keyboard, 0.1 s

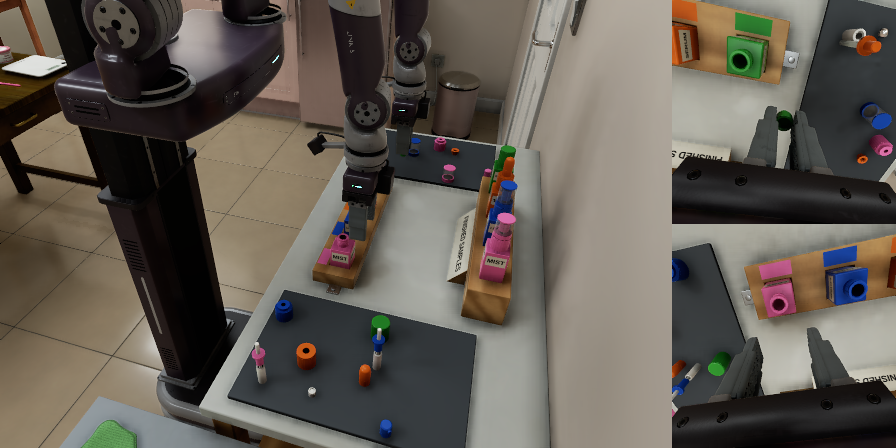R 49 526 663, 0 100 0, 30 0 95, 50. L 156 543 962, 1 100 0, 30 0 95, 18. Base. Camera 646, 0 62 78, 100 -1 0

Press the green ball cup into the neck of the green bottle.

R> d2 r1 s28 L> a17 r4 s9 x8
